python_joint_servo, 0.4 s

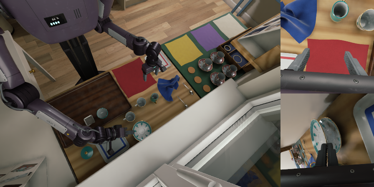R joints 36 15 -51 52 -38 2 109, 593 30 68, 34 73 -59, -25 -53 -81, 2. L joints -20 -10 15 124 14 -90 -32, 366 307 138, 21 0 -98, 1 -100 0, 77. Torso joints 856. Base. Camera 621 -41 886, -24 28 -93, 54 83 12
right.servo_j([0.622, 0.258, -0.883, 0.906, -0.657, 0.028, 1.907])
right.gripper.move(0.002)
left.servo_j([-0.347, -0.171, 0.263, 2.158, 0.251, -1.573, -0.558])
left.gripper.move(0.077)
torso.move(0.856)
base.move(0.000, 0.000, 0.000)

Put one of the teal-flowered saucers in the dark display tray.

right.servo_j([0.533, 0.367, -0.832, 1.115, -0.628, -0.050, 1.981])
right.gripper.move(0.000)
left.servo_j([-0.347, -0.171, 0.263, 2.159, 0.251, -1.574, -0.558])
